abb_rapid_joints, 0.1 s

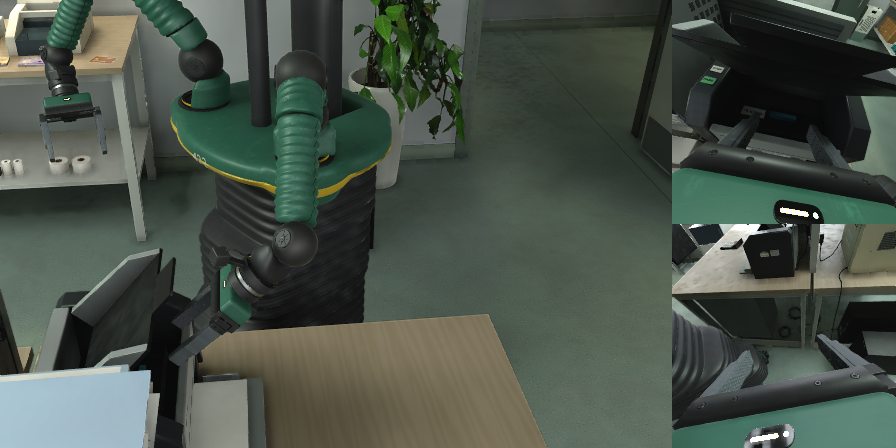R joints 49 30 3 122 46 64 27, 376 -280 218, 25 70 -67, 95 -31 3, 110. L joints 50 48 2 82 57 59 61, 562 474 230, 62 -43 -66, -57 -82 0, 81. Torso joints 647. Base. Camera 1030 1382 1086, -56 -63 -54, -75 67 1
T_ROB_R: MoveAbsJ [49.2,29.6,2.6,121.8,45.9,64.0,26.9], vmax, fine, tool0;
T_ROB_R: g_MoveTo 110.0;
T_ROB_L: MoveAbsJ [50.2,48.3,2.2,81.9,57.3,59.5,61.0], vmax, fine, tool0;
T_ROB_L: g_MoveTo 80.7;
Set_torso [646.8];
Set_base [0.0,0.0,0.0];

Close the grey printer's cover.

T_ROB_L: MoveAbsJ [50.7,43.2,-0.7,80.4,52.6,65.2,66.3], vmax, fine, tool0;
Set_base [-0.1,0.0,0.0];
